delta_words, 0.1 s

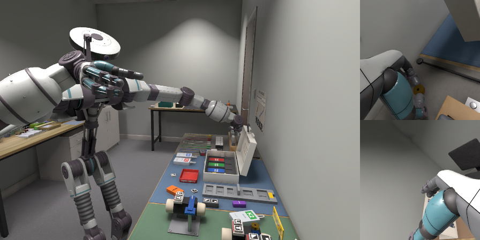R -136 32 604, 97 18 -15, -18 13 -98, 119, tips 21 -14 152, 30 130 154, 6 130 155. L 512 619 1610, 1 100 1, -74 0 68, 9, tips 24 -36 133, 26 -76 135, 9 -54 86. Base. Camera 626, 0 22 97, 100 0 0

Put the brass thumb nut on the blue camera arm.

R right 0t500500500 L left 1 up 14 near 1 close 9t501493498i501507497m500500497 B500500500
